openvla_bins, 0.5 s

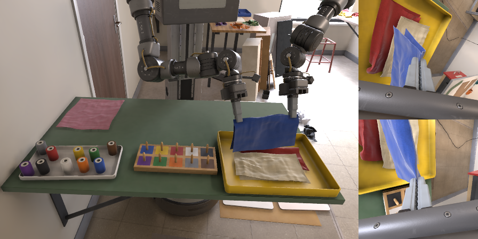R 212 -2 857, 17 98 4, 14 1 -99, 2. L 418 -18 885, 0 100 1, 14 1 -99, 2. Base. Camera 664, 1 -83 -55

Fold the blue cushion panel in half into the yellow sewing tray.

148 148 107 126 141 136 1 149 156 95 127 140 136 0 128 128 128
